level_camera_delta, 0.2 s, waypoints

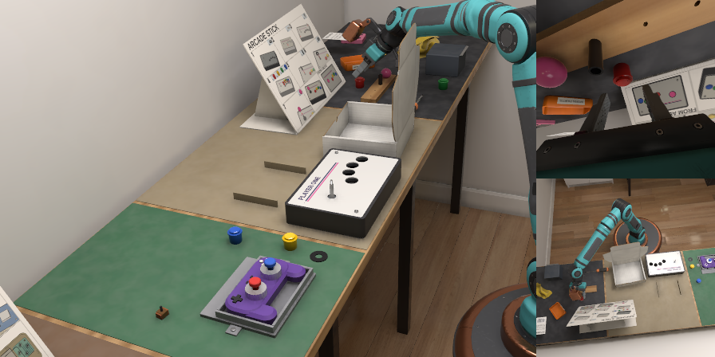R 245 768 2025, -54 76 36, -56 0 -83, 54. Base. Camera 1680, -4 49 87, 100 8 0

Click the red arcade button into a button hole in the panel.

R498520502500500500500 B500500500
